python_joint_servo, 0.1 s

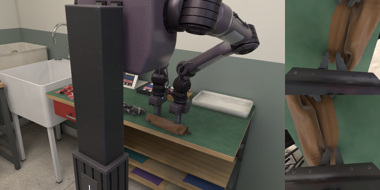R joints 73 15 -121 89 -55 -16 83, 371 -52 833, -1 0 -100, 98 -17 -1, 12. L joints 76 19 -124 90 -52 -14 69, 390 82 833, 0 0 -100, -100 2 0, 19. Torso joints 875. Base. Camera -565 -488 1404, 76 53 -38, 58 -81 2
right.servo_j([1.274, 0.270, -2.105, 1.560, -0.952, -0.277, 1.455])
right.gripper.move(0.012)
left.servo_j([1.323, 0.325, -2.161, 1.565, -0.899, -0.237, 1.211])
left.gripper.move(0.019)
torso.move(0.875)
base.move(0.000, 0.000, 0.000)

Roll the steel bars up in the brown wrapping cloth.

right.servo_j([1.270, 0.274, -2.107, 1.561, -0.943, -0.288, 1.455])
right.gripper.move(0.020)
left.servo_j([1.319, 0.322, -2.162, 1.559, -0.896, -0.236, 1.208])
left.gripper.move(0.016)
